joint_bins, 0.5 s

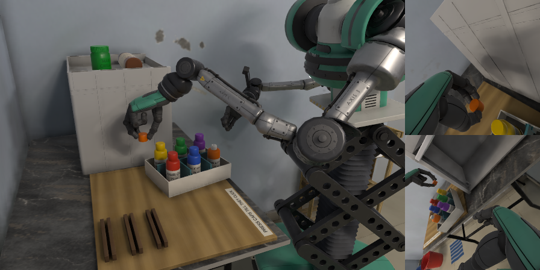R joints -36 21 19 129 94 -58 21, 305 -161 800, -5 98 -19, 93 -3 -37, 96, tips 15 -12 123, 21 106 124, 4 106 125, -13 107 122, -28 104 102. L joints 44 19 -30 98 18 -74 24, 623 99 845, 14 -5 -99, -97 17 -15, 18, tips 14 -29 124, 24 -63 125, 6 -63 125, -10 -43 56, -22 -42 51. Torso joints 202. Base. Camera 528 879 1146, -8 -93 -37, -100 8 1

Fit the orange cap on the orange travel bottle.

128 128 128 128 128 128 128 255 128 128 128 128 128 128 128 128 128 128 128 128 128 128 128 70 153 129 222 111 98 155 10 128 128 128 128 128 128 128 128 128 128 128 128 128 128 128 128 128 128 128
